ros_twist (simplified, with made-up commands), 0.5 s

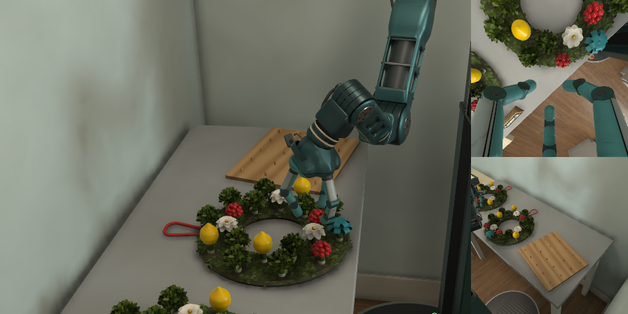R 323 390 1034, 0 0 -100, -100 -7 0, 49, tips 0 -33 153, 28 16 152, -28 16 152. Base. Camera 331 1445 1695, 12 -88 -45, -99 -10 -7

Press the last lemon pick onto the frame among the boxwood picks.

twist: {linear: {x: -0.152, y: 0.064, z: 0.021}, angular: {x: 0.00, y: 0.00, z: 0.37}}
gripper: {position: 0.049}
thumb: {thumb_x: 0.000, thumb_y: 0.000, thumb_z: 0.000}
index: {index_x: 0.000, index_y: 0.000, index_z: 0.000}
middle: {middle_x: 0.000, middle_y: 0.000, middle_z: 0.000}
cmd_vel: {linear: {x: 0.000, y: 0.000}, angular: {z: 0.000}}
